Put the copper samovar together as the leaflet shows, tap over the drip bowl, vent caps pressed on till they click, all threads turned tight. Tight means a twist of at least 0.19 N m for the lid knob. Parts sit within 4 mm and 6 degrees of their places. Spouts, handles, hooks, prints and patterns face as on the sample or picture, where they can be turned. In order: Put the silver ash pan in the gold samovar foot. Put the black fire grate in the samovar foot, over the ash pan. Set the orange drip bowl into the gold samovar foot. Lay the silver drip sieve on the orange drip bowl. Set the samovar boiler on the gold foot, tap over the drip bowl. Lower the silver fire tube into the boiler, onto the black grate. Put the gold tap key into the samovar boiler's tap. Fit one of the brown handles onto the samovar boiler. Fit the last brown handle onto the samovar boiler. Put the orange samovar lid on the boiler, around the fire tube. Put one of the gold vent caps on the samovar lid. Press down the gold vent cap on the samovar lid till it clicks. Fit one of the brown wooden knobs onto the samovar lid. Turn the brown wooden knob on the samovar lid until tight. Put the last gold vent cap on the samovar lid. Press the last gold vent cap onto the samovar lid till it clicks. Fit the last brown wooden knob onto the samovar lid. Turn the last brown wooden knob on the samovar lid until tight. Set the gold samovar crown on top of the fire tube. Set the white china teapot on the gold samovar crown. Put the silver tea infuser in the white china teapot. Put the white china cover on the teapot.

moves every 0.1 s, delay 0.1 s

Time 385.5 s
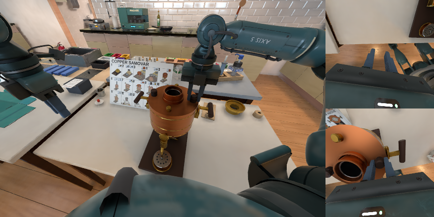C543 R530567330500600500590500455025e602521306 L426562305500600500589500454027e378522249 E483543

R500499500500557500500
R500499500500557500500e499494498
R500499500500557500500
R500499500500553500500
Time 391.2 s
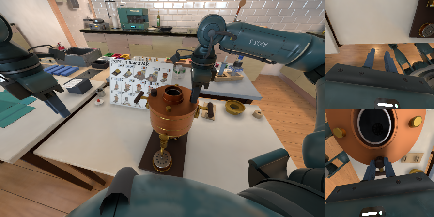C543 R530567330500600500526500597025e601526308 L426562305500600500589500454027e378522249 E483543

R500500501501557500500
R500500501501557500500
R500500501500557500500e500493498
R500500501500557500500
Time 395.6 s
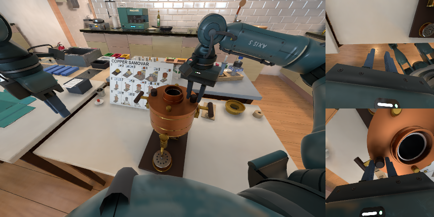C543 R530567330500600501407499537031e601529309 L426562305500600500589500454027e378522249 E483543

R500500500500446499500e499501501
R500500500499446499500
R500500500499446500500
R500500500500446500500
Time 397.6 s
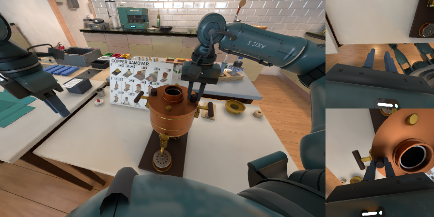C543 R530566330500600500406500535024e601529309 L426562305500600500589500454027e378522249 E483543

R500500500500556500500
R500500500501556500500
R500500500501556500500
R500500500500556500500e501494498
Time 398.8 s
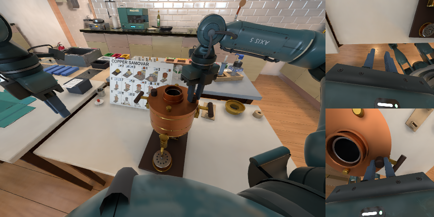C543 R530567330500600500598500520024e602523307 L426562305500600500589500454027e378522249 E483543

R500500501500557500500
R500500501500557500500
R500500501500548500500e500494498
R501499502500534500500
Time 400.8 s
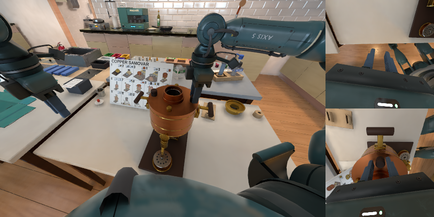C543 R531566330500600500498500400034e602518305 L426562305500600500589500454027e378522249 E483543

R500482500
R509483505500498500500
R525488514500496500500
R540497522500494500500
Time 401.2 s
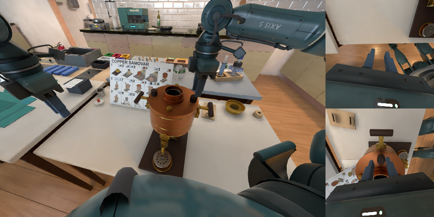C543 R534559332500600500500500400033e602517304 L426562305500600500589500454027e378522249 E483543

R546506525500493500500
R546512525500493499479e520514485
R546515525500493499500e517513486
R546517525500493500500e515514487
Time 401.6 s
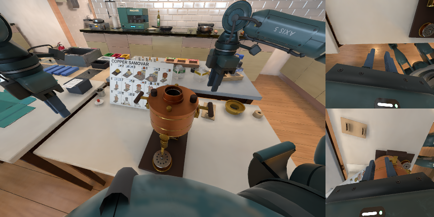C543 R552562342500600500510500400024e610523299 L426562305500600500589500454027e378522249 E483543

R546519525500493500500
R545519525501493500500
R544520525501493499500
R544522525500493499500
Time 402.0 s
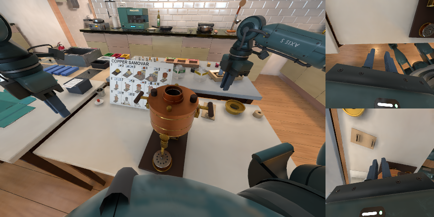C543 R572569353500600500520500402012e616528294 L426562305500600500589500454027e378522249 E483543

R543523524500493500500
R543524524501493500500
R542525524501493500500
R541527523501493499500e496501506
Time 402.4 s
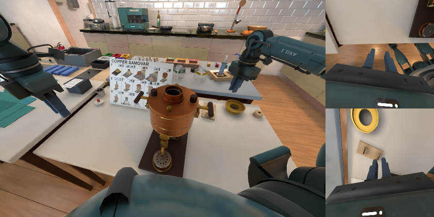C543 R590579363500600500529500404012e617532293 L426562305500600500589500454027e378522249 E483543

R540528523500493499500e493502508
R538530522501493500500e491505513
R536534521501493500500
R532536519501494500500
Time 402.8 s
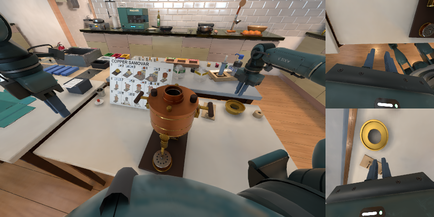C543 R607592373499600500539500408012e614534297 L426562305500600500589500454027e378522249 E483543

R527538517500494500500
R518535512500494500500
R509528507501496500500
R503517503501498500500
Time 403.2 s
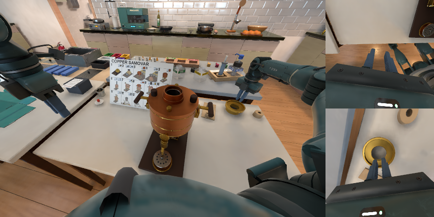C543 R618609379499600500547500412012e607541305 L426562305500600500589500454027e378522249 E483543

R500508502
R499502501
hold
hold
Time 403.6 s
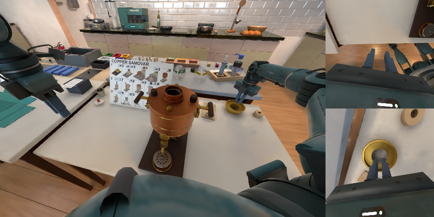C543 R618611379499600500548501412012e606542306 L426562305500600500589500454027e378522249 E483543

R499504500
R497510500
R497517500
R499522500
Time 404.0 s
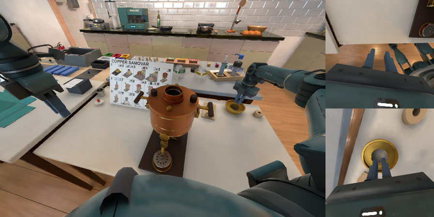C543 R617615379499600500548501412012e606544306 L426562305500600500589500454027e378522249 E483543

R500521500
R500517500
R500511501
R500507500500500499526
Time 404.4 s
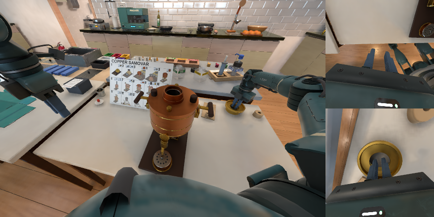C543 R617622379499600500547501412012e604547307 L426562305500600500589500454027e378522249 E483543

R500504500
hold
hold
hold
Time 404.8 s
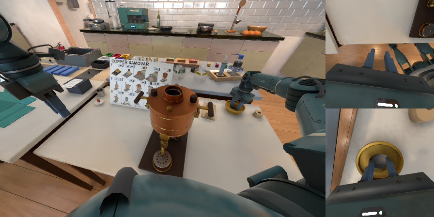C543 R617623379500600500547500412034e604548308 L426562305500600500589500454027e378522249 E483543

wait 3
R500490500
R500478500
R498463500
R495454498500499500500
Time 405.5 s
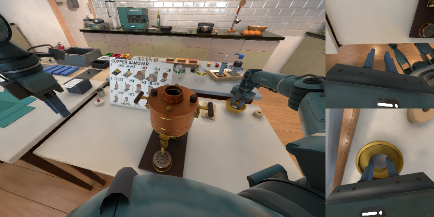C543 R617619379500600500548500412035e605546307 L426562305500600500589500454027e378522248 E483543

R486450495500498500500
R477451490500497500500
R469454487500497500500
R464458485500497500500
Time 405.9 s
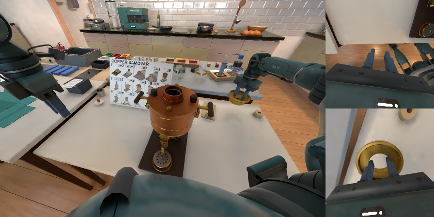C543 R610597376501600501550500414035e612535300 L426562305500600500589500454027e378522249 E483543

R460461484500497500500e507486490
R457463483499496500500e503486494
R456465483499496500500
R455467483500497501500
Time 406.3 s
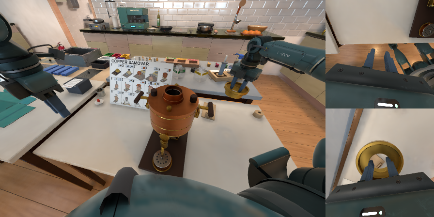C543 R596582370501600501554500416035e614531297 L426562305500600500589500454027e378522249 E483543

R454468482500497501500
R453469481499496500500
R452470481499496500500
R452471481500497501500e488485509
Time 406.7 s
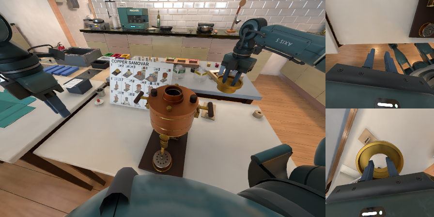C543 R577569362501600501558500419035e613527297 L426562305500600500589500454027e378522249 E483543

R453473481500497501500e486482509
R451474481499497500500
R450476480499496500500
R450477480500496501500
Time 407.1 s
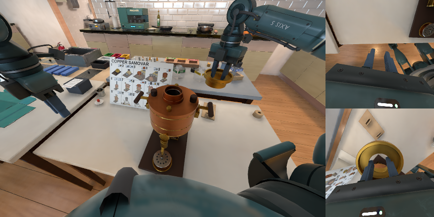C543 R557557354501600501562500421035e607520301 L426562305500600500589500454027e378522249 E483543

R450479480500497501500
R450481480500497500500
R449484479500497500500e470480511
R449489479500496500500e469481510
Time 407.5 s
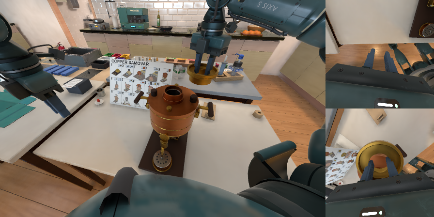C543 R535549345501600501566500425035e597513307 L426562305500600500589500454027e378522249 E483543

R451498480500496501500e469486511
R456507483499497501500
R471515489
R486517494500499500500
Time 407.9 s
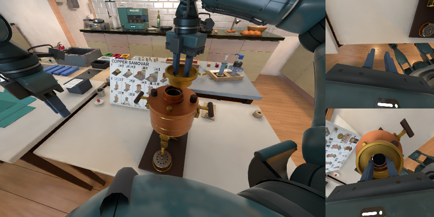C543 R515548337501600500570500428035e584508311 L426562305500600500589500454027e378522249 E483543

R496512498500499500500
hold
hold
hold
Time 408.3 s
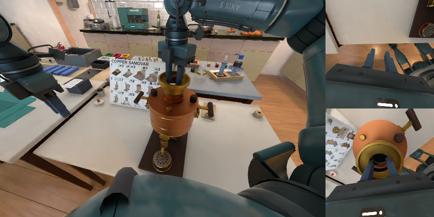C543 R511553335501600500570499429035e582509313 L426562305500600500589500454027e378522249 E483543

R501500500
R501501500
R501504500
R500506500
